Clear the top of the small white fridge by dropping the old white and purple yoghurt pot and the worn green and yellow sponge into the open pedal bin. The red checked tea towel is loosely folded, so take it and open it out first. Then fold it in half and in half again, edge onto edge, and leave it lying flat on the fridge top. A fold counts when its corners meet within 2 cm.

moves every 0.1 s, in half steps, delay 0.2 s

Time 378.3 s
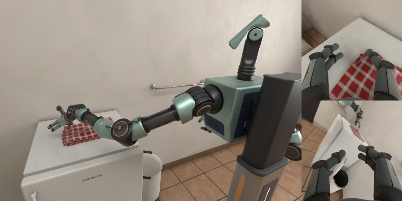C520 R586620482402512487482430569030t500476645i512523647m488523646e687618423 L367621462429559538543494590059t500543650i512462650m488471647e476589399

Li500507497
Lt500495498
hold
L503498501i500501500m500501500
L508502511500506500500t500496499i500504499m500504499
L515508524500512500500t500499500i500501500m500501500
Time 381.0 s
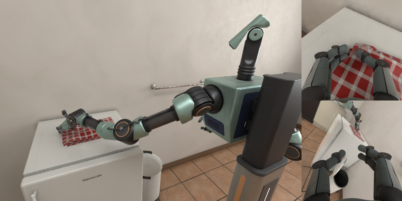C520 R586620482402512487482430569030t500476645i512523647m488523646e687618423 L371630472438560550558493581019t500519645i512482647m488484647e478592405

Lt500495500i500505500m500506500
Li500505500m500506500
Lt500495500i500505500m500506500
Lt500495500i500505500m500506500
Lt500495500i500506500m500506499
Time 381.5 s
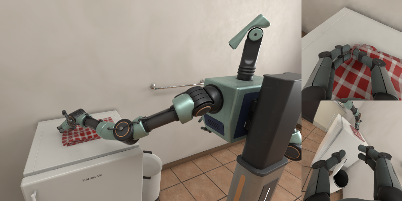C520 R586620482402512487482430569030t500476645i512523647m488523646e687618423 L371630472437560550558493581003t500512645i512490647m488493647e478592405

Lt500495500i500506500m500506499
Lt500495500i500506500
Lt500494500i500505500
Lt500493499
Lt500486493i500510495m500514494
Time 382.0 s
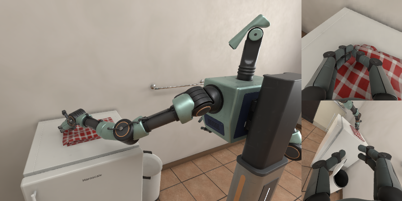C520 R586620482402512487482430569030t500476645i512523647m488523646e687618423 L371630472437560550558493581000t500508647i512497647m488495648e478592405

Lt500474484i500520489m500523488
Lt500466476i500527483m500530482
hold
L502498499t500471479
Li500519487
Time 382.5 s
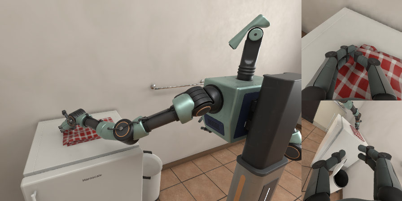C520 R586620482402512487482430569030t500476645i512523647m488523646e687618423 L371630472438560550558493581000t500500644i512504644m488499647e478592405

L503500501
hold
L503500501
L503500501
hold
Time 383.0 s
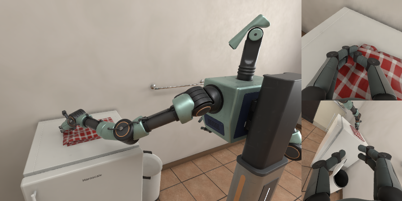C520 R586620482402512487482430569030t500476645i512523647m488523646e687618423 L371631472437560550558493581000t500500644i512505644m488499647e478592405

hold
L504498498
hold
hold
hold
hold
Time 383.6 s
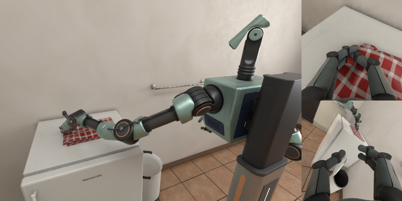C520 R586620482402512487482430569030t500476645i512523647m488523646e687618423 L371632472438560550558493581000t500500644i512505644m488499647e478592405

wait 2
L502488504500498500500
L501480506499496503500
L500478509499494503500
L502480508498494501500
L502478508500496500500
L499478507500496500500
L499478507499496503500
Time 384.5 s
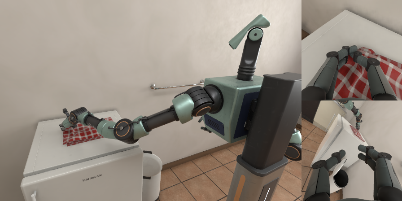C520 R586620482402512487483430569030t500476645i512523647m488523646e687618423 L371628474435560547555494583000t500500644i512505644m488499647e478592407

L501480506499496503500
L502486504
L503492501500498500500
hold
hold
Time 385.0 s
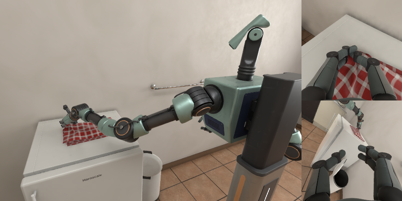C520 R586620482402512487482430569030t500476645i512523647m488523646e687618423 L370624475433559545552495585000t500500644i512505644m488499647e477591408

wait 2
L501488506498498501500
L499480514496496502500
L498478517497494504500
L497480515497492504500
L499480514499492503500
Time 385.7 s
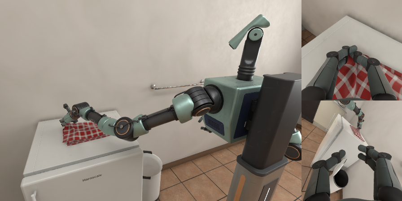C520 R586620481402512487483430569030t500476645i512523647m488523646e687618423 L370622477432560543551496586000t500500644i512505644m488499647e477591411

L499478514498494501500
L499482514496494502500
L499482514
L499486514499496503500
L498484513499494503500
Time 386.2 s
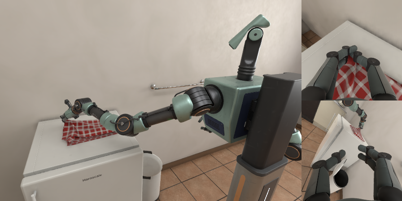C520 R586620482402512487482430569030t500476645i512523647m488523646e687618423 L368618481428559537545499589000t500500644i512505644m488499647e478589418

L499486512
L499488512498496501500
L501490506
L504494503500498500500
hold
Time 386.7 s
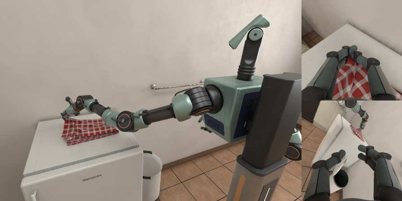C520 R586620482402512487483430569030t500476645i512523647m488523646e687618423 L367615485426558534542500591000t500500644i512505644m488499647e478588423

hold
L502498499
L497506504
L495514507500502500500
L496518509502504499500
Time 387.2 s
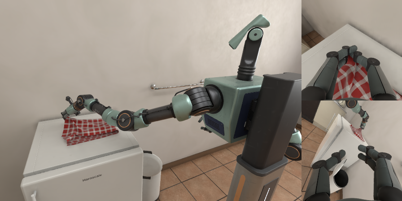C520 R586620481402512487483430569030t500476645i512523647m488523646e687618423 L367616485426558534541500591000t500500644i512505644m488499647e478587424

L497516506502504499500
L499516503
L498516501500502500500
L499516498502504499500
L500514496
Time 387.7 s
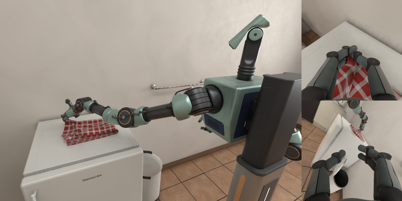C520 R586620482402512487482430569030t500476645i512523647m488523646e687618423 L365621487428559536544498590000t500500644i512505644m488499647e478585427

L502512492502504499500
L504512491
L503510489500504500500
L506508490
L505504493
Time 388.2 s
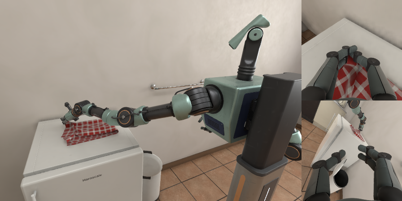C520 R586620482402512487483430569030t500476645i512523647m488523646e687618423 L365625485430559540547497588000t500500644i512505644m488499647e478585426

hold
hold
hold
L506500490502502499500
L508500482
L510500476501504497500
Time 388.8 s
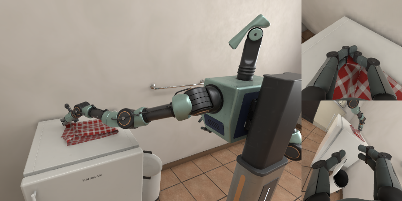C520 R586620482402512487482430569030t500476645i512523647m488523646e687618423 L366626485430559540547497588000t500500644i512505644m488499647e478587424

L511500478
L511502478502504499500
L514502479
L513500477502504499500
L513502477502506499500
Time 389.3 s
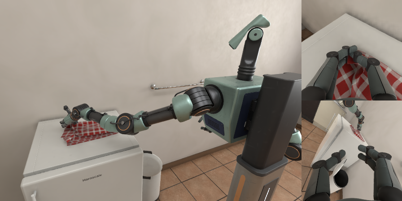C520 R586620482402512487482430569030t500476645i512523647m488523646e687618423 L368628479432560543550495586000t500500644i512505644m488499647e478591415

L511500478
L514502479500504500500
L513500477499506498500
L514500479501506497500
L509498488
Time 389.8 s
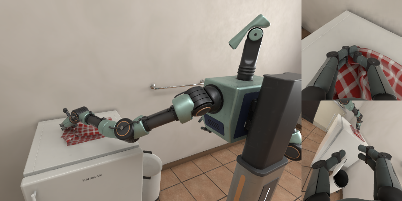C520 R586620482402512487482430569030t500476645i512523647m488523646e687618423 L371629473434560546553494584000t500500644i512505644m488499647e478592405

hold
hold
hold
Lt500481486i500510492m500518488
Lt500504497i500489500m500496497
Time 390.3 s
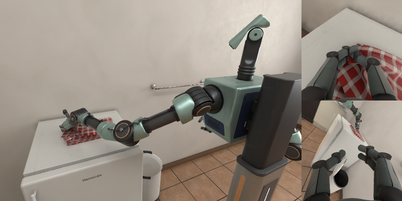C520 R586620482402512487482430569030t500476645i512523647m488523646e687618423 L372629471436560547555493583000t500500644i512505644m488499647e478592403

Lt500524502i500472503m500477500
L504496498t500525503i500475503
Lt500533504m500471501
Lt500516501i500486501m500485500
Lt500506500m500494500
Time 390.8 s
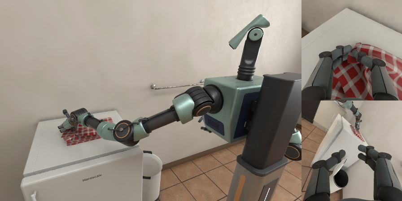C520 R586620482402512487482430569030t500476645i512523647m488523646e687618423 L372629471436560547555493583021t500520645i512483646m488481646e478592403

Lt500499500i500494500
hold
hold
L497490495t500507500i500492500m500493500
L494480492501498502500t500515500i500484500m500485500
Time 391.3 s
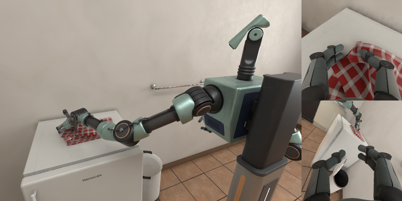C520 R586620482402512487482430569030t500476645i512523647m488523646e687618423 L372629471436560547555493583041t500530645i512472647m488471646e478592403

L493472488t500523500i500477500m500477500
L495468487500496500500i500481500m500481500
L499462480499494498500
L499454473502492499500
L503450464502490499500t500502500
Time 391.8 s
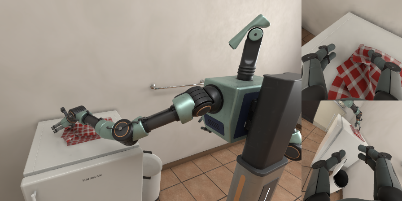C520 R586620482402512487483430569030t500476645i512523647m488523646e687618423 L370623468434560546552493585086t500552646i512449647m488449647e477590400

L509452461502490499500
L512456464502492499500
L514464467500492500500
L514472467500490500500
L515478469500490500500
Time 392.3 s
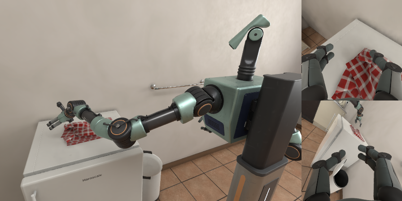C520 R586620481402512487482430569030t500476645i512523647m488523646e687618423 L371612459431560541545492589090t500554646i512447647m488447647e475582387

L512486480
hold
hold
R503500501
L502496499
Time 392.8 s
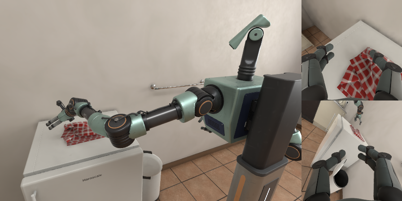C520 R586620482402512487482430569030t500476645i512523647m488523646e687618423 L373610455429560538541491591090t500554646i512447647m488447647e475575381

hold
hold
hold
R502500499e495488496 L502498499e502496504
Re492478493 Le503492505
Re491472491 Le505490504
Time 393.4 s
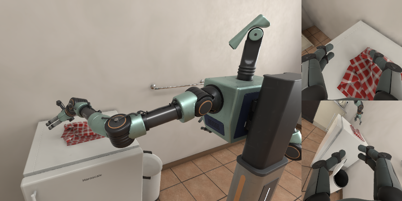C520 R586620482402512487482430569030t500476645i512523647m488523646e687618423 L373610455430560538541492591090t500554646i512447647m488447647e475575381

Re490470494 L504500500e506490506
Re490466494 Le506488508
Re488462495 Le507486510
Re489460497 Le507486510
Re490460498 Le508484511
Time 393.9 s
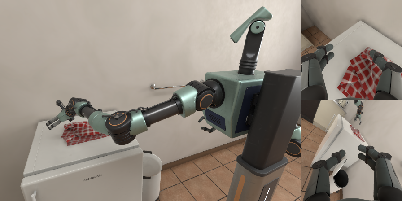C520 R586620482402512487483430569030t500476645i512523647m488523646e685611421 L373610455430560538541492591090t500554646i512447647m488447647e476573382

Re488460499 Le509484513
Re489462501 Le509484513
Re489462501 Le508482514
Re490464503 Le508482514
Re492468502 Le508484514
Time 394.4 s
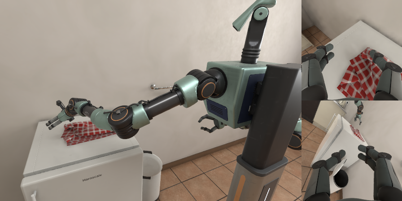C520 R586620482402511487483429569030t500476645i512523647m488523646e682599421 L373610455429560538541492591090t500554646i512447647m488447647e479567386

Re492472502 Le507484512
Re495476503 Le506486511
Re495480503 Le505488509
L502494499
R504496498e498490501 Le502492504
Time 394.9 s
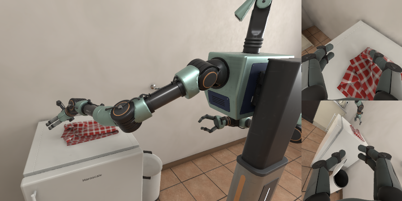C520 R586620482402512487483430569030t500476645i512523647m488523646e680591422 L373610455430560538541492591090t500554646i512447647m488447647e480564389

L504496498
hold
R503500501
hold
hold
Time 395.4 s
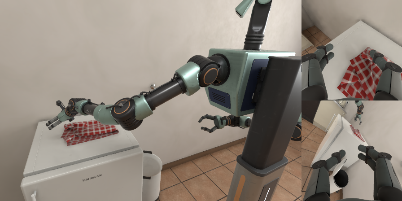C520 R586620481402512487483430569030t500476645i512523647m488523646e680590422 L373610455429560538541492591090t500554646i512447647m488447647e480563389

L514508488500506500500t500495500i500503500m500503500
L526522477500512500500t500487500i500511500m500512500
L532528471498514501500i500511500m500512500
L530524475499514503500i500511500m500512500
L529526478499516503500t500496500i500512500m500512500
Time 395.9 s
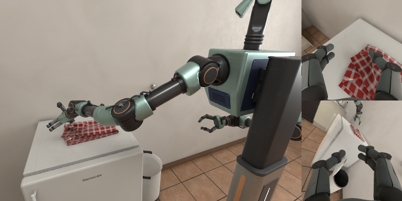C520 R586620482402512487482430569030t500476645i512523647m488523646e680590422 L376613452432560541546492589076t500547646i512453647m488453647e481561383

L526526481500516500500t500497500i500512500m500512500
L523524483500512500500t500495500i500512500m500512500
L521524484498510501500t500489500i500505500m500505500
L522524486498510501500t500488500i500506500m500505500
L521522489500510500500t500497499i500504499m500504499
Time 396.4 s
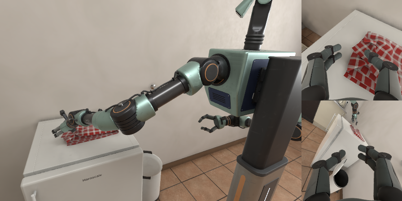C520 R586620482402512487482430569030t500476645i512523647m488523646e680590422 L383621447436560549556493582051t500538646i512470647m488470647e483559376

L519522492500510500500t500488497i500514497m500514497
L517522493498510501500t500496499i500503499m500502499
L512512496t500485497i500509498m500508498
Lt500502502i500495502m500494502
L503496501
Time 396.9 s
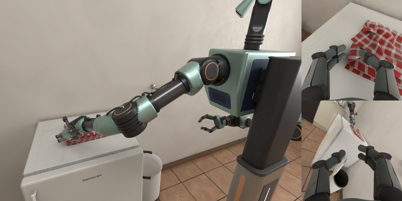C520 R586620482402512487482430569030t500476645i512523647m488523646e680590422 L387627445440560553563494577029t500525644i512479645m488480645e484561375

hold
Li500497500
L498502501t500501500
L495508503
L496512505
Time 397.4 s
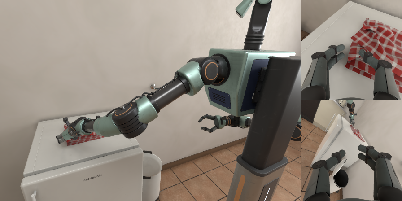C520 R586620482402512487482430569030t500476645i512523647m488523646e680590422 L387627444440560554564494577035t500527646i512475647m488474647e484561375

L497512504
L501510502
L503506501
L503504501501500502500
L503506501
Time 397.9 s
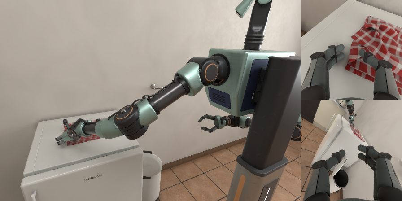C520 R586620482402512487482430569030t500476645i512523647m488523646e680590422 L386631445441560554564494577036t500527646i512474647m488474647e485565379

hold
hold
hold
Lt500495500i500504500m500505500
L504496500t500494500i500505500m500506500
Li500505500
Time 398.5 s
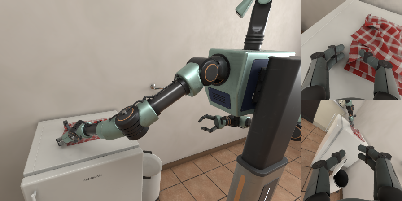C520 R586620482402512487482430569030t500476645i512523647m488523646e680590422 L386632446440559554564494577036t500527646i512474647m488474647e486566380

L506498499t500494500i500505500m500506500
Lt500494500i500505500m500506500
Lt500494500i500505500m500506500
L504496500t500494500i500505500m500506500
Lt500494500i500505500m500506500
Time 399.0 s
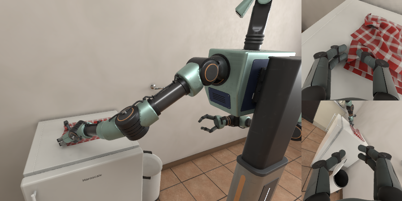C520 R586620482402512487482430569030t500476645i512523647m488523646e680590422 L387633445440559554564494577019t500518646i512481647m488483647e486566379

Lt500494500i500505500m500506500
Lt500494500i500505500m500506500
L504498500t500494500i500505500m500506500
Lt500494500i500505500m500506500
Lt500494500i500505500m500506500
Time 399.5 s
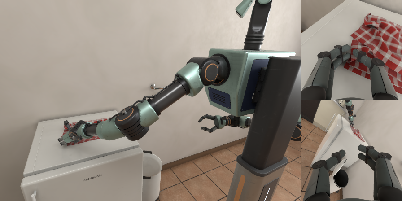C520 R586620482402512487482430569030t500476645i512523647m488523646e680590422 L387632445440559554564494577003t500509646i512488647m488491647e486566379

Lt500495500i500505500m500507500
Li500505500m500506499
Lt500497499i500506500
Li500506499
Lt500485492i500510495m500513494
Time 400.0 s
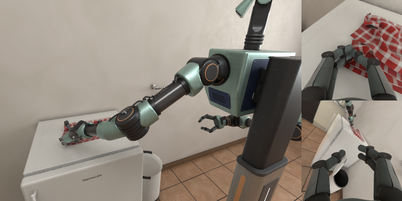C520 R586620482402512487482430569030t500476645i512523647m488523646e680590422 L387633445440559554564494577000t500504647i512494647m488496648e486566379

Lt500474484i500518489m500522488
L502494499t500466475i500525484m500528482
L502492499t500469477
L502488499t500472479i500522486
L501488497t500479484i500517490m500518489
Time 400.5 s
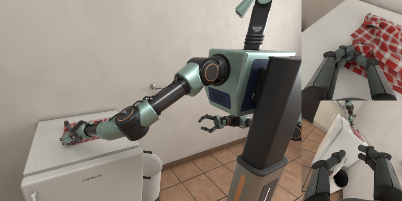C520 R586620482402512487482430569030t500476645i512523647m488523646e680590422 L387632445440559554564494577000t500496643i512500645m488503645e486566378

L501486497t500482486m500515491
L501482497
L500480496t500484488
L499480494t500485488
L500486496
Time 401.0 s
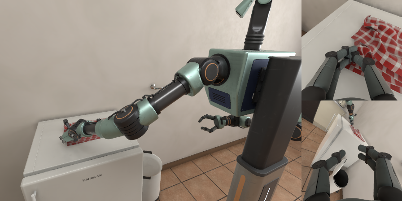C520 R586620482402512487482430569030t500476645i512523647m488523646e680590422 L387629445440559554564494577000t500489638i512505642m488509642e485563376

hold
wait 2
Lt500517507i500491505m500487505
Lm500488505
Lt500515506
Lt500513505i500492503m500490504
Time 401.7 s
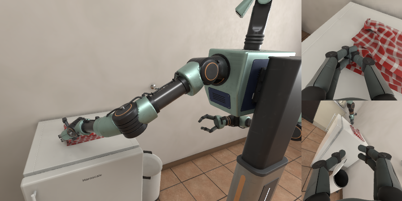C520 R586620482402512487482430569030t500476645i512523647m488523646e680590422 L386627444440559554564494577000t500492640i512503644m488506643e484561376

hold
Lt500513505
hold
Li500491504
Lt500513505
Li500490504m500489505
Lm500488505
Li500489505
Lt500513505
Lm500487506
hold
Lt500513505i500488506
Lt500513505
Lt500513505
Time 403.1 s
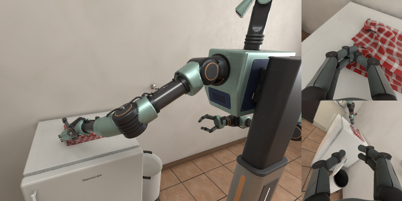C520 R586620482402512487482430569030t500476645i512523647m488523646e680590422 L386628444440559554564494577000t500496638i512506643m488508642e484561376

Lt500513505
Lt500513505
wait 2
Lt500514505i500486506
Lt500514504
hold
Lm500485507
Lt500512504i500486506m500485507
hold
Lt500512503
hold
Lt500513504
Lt500510503i500487506m500486506
Lt500510504
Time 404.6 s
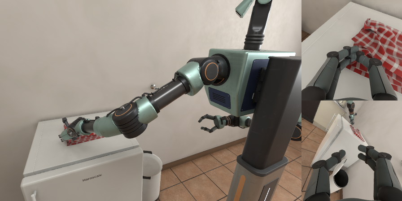C520 R586620482402512487482430569030t500476645i512523647m488523646e680590422 L386628444440559554564494577000t500499636i512508642m488510642e484561376

Lt500524508i500485507m500484507
Lt500565508i500486506m500485506
Lt500571506
hold
L504496498t500526495i500467503m500466503
L501494497501498497500t500501498i500468501m500468501
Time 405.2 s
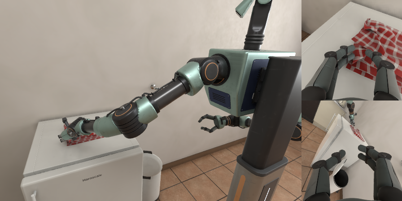C520 R586620482402512487482430569030t500476645i512523647m488523646e680590422 L386628444440559554564494577048t500562645i512496647m488497647e484561376

L498492496t500493500i500474499
L497490495502496499500t500489501i500488498
L497492495502496499500t500487501i500496499m500496499
L497492495503498496500t500483501i500499499
L497492495503498496500t500482501
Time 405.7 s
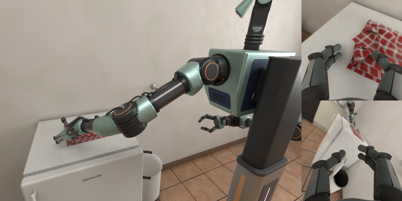C520 R586620482402512487482430569030t500476645i512523647m488523646e680590422 L385626443440560553562492578075t500558644i512466648m488466648e484560375

L499492494501496497500t500485500i500501499
L499494494502494499500t500488501
L497494495502494499500t500494500i500506499m500506498
L497494495501496497500t500484497i500515497m500515496
L496494493501496497500t500475493i500522494m500522493
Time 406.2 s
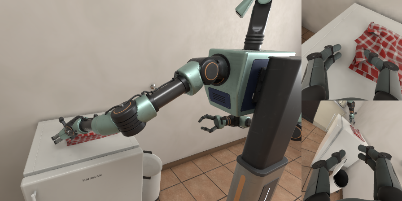C520 R586620482402512487482430569030t500476645i512523647m488523646e680590422 L384625442439560552558489581052t500537645i512467646m488467647e483559375

L497494495504496498500t500500501i500496501m500495501
L500496496
hold
Li500493501m500494501
hold
